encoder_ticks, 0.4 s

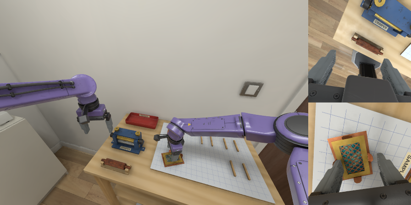R joints 117 32 52 104 84 72 -54, 506 -128 908, 9 0 -100, 99 11 9, 68. L joints 151 27 30 93 -11 -89 55, 517 219 1095, 0 0 -100, 0 -100 0, 94. Torso joints 734. Base. Camera 140 -6 1471, 84 -5 -54, -6 -100 0
3384,2409,2644,3228,3003,2871,1430,68,3770,2351,2385,3108,1925,1037,2674,94,734,0,0,2048

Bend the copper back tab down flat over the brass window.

3353,2407,2627,3236,2962,2819,1479,68,3765,2349,2386,3102,1926,1036,2673,94,733,0,0,2048
